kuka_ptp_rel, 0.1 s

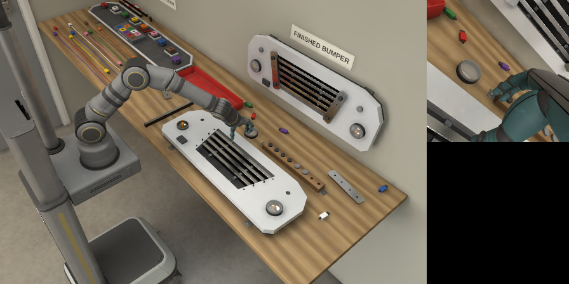R joints 22 38 -14 88 52 31 -65, 551 -245 101, -1 1 -100, 99 -10 -1, 61, tips 13 3 105, 20 76 106, 5 76 106. Torso joints 573. Base. Camera -224 -1059 1162, 44 56 -70, 78 -62 0

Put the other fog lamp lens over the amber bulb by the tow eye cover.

PTP_REL {A1 -3.71, A2 3.05, A3 -2.95, A4 -4.49, A5 -2.16, A6 0.66, A7 7.49}
GRIP(75.9)
